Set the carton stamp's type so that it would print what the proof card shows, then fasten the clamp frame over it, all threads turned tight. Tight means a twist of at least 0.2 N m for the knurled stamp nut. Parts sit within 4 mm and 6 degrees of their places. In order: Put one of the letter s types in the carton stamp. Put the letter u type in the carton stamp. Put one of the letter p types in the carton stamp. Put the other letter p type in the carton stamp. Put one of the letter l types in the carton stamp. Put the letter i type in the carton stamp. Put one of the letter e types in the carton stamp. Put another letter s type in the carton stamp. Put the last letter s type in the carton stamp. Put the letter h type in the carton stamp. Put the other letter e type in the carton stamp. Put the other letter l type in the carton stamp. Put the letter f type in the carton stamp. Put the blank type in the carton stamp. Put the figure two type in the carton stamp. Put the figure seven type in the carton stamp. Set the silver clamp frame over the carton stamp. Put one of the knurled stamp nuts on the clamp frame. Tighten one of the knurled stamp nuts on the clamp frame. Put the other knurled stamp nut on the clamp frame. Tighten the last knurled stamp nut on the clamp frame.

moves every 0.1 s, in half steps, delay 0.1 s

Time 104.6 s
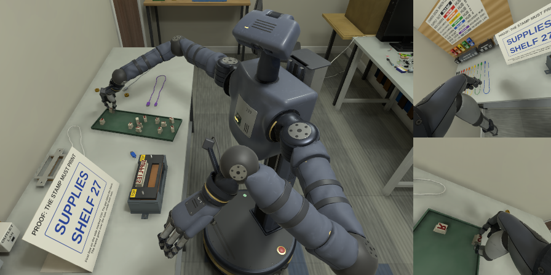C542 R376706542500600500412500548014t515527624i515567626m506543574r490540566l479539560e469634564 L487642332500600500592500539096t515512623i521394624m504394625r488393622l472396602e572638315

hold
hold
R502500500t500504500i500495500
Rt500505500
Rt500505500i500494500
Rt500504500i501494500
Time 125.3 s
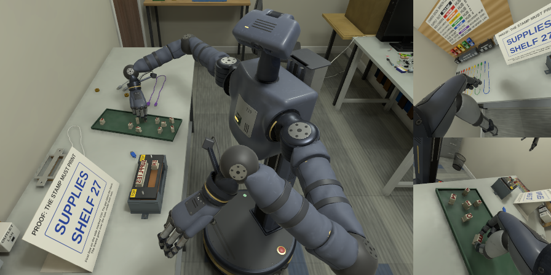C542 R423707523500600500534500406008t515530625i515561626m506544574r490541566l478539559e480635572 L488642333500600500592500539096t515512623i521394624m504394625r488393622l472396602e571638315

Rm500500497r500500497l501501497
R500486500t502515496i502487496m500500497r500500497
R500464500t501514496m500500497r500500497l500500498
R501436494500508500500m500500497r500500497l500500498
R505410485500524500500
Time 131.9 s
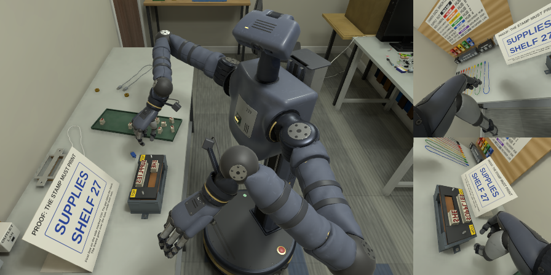C542 R440680452496600500431497428013t515527624i515567625m506543574r490540566l478539560e457622550 L487642333500600500592500539096t515512623i521394624m504394625r488393622l472396602e571638315

R490500563500438500500
R492500561500438502500
R493500559500438502500
R496500561502436500500
R500500562502434500500
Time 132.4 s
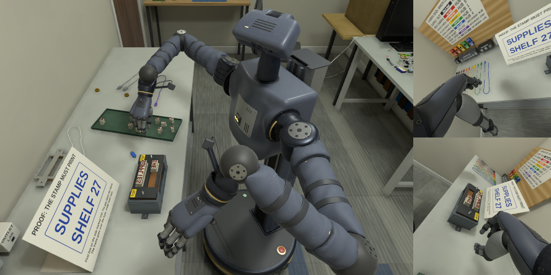C542 R438680468496600497480497402013t515527624i515567625m506543574r490540566l478539560e473629567 L488642333500600500592500539096t515512623i521394624m504394625r488393622l472396602e571638315

R504500562502434500500
R508500564502436500500
R512500563502434500500
R514500563504434500500
R516502561504434502500
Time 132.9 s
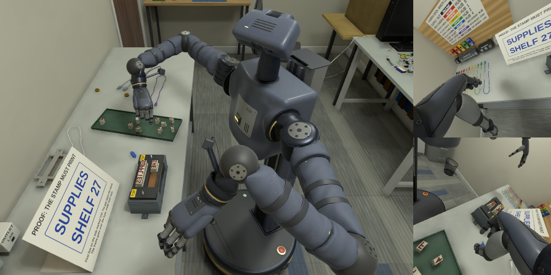C542 R439679485498600496538497408013t515527624i515567625m506543574r490540566l478539560e476631569 L487642333500600500592500539096t515512623i521394624m504394625r488393622l472396602e571638315

R520506562504434502500
R522510564506434499500
R522518564506434499500
R520530562506434499500
R519544556506434499500e491496493 Le500500498
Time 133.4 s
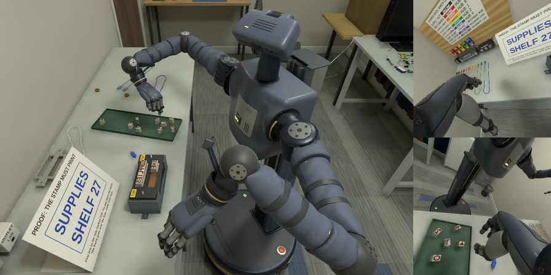C542 R444681502499600497583499445013t515527624i515567625m506543574r490540566l478539560e476632569 L488642333500600500592500539096t515512623i521394624m504394625r488393622l472396602e571638315

R516560545506434499500
R511566531506442499500
R506564518504458500500
R501548506502476502500
R500524502502490502500
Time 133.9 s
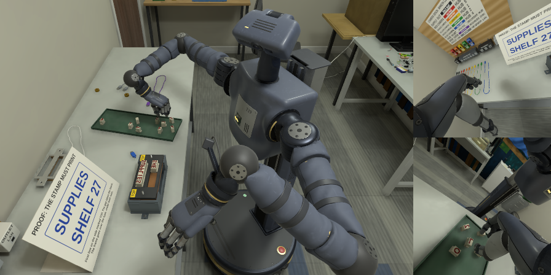C542 R447696512500600499600500494013t515527624i515567625m506543574r490540566l478539560e472632567 L487642333500600500592500539096t515512623i521394624m504394625r488393622l472396602e571638315

R502506502
R502498500500500500500
hold
hold
hold
R500518500
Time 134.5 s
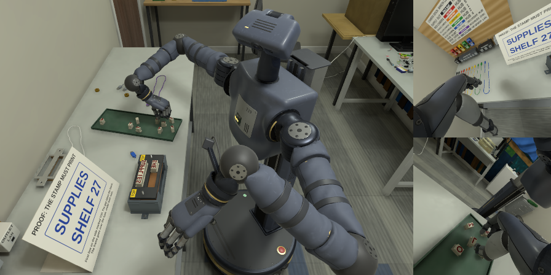C542 R447699512500600500600500498013t515527624i515567625m506543574r490540566l478539560e471632566 L487642333500600500592500539096t515512623i521394624m504394625r488393622l472396602e571638315

R500536500
R500538502
R498530502
R500518502
hold
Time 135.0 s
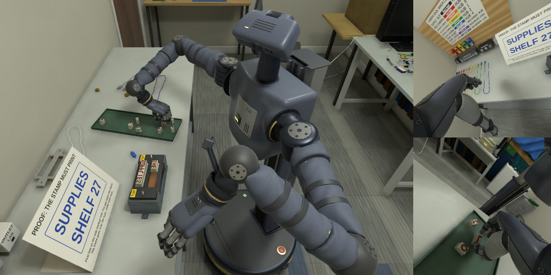C542 R447706513500600500600500498013t515527624i515567625m506543574r490540566l478539560e470634565 L487642333500600500592500539096t515512623i521394624m504394625r488393622l472396602e571638315

hold
hold
Rt500503500i500497500
Rt500504500i500496500
Rt500504500i500496500
Rt500504500i500496500
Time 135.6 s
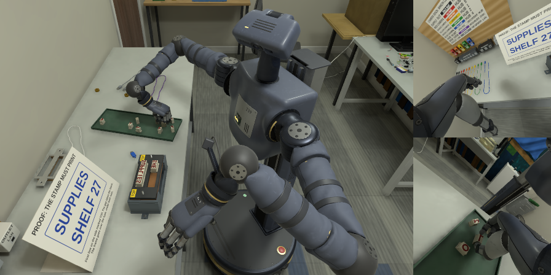C542 R447707513500600500600500498010t515529624i515565625m506543574r490540566l478539560e470634565 L487642333500600500592500539096t515512623i521394624m504394625r488393622l472396602e571638315

Rt500499500i500495500
Rt500503499i500496499
Rt501510497i502491497m500500497r500500498l501501498
Rt501516495i502488495r500500497
R500496500t501514496m500500497l501500497
